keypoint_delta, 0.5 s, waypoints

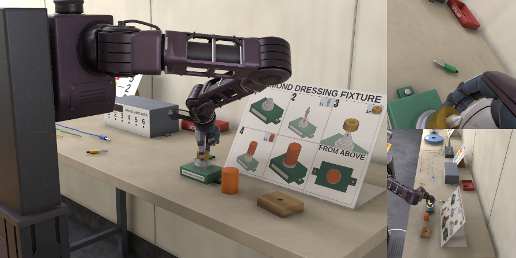R 29 402 1269, 0 100 -1, 24 1 97, 28, tips 10 19 104, 21 60 105, 6 60 105, -8 34 50, -17 33 45. Base. Camera 1322, 0 25 97, 100 0 0

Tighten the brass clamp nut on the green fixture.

R498500501484500530517499473t505518495i498489498m499491498r499501498l500502498 B500500500
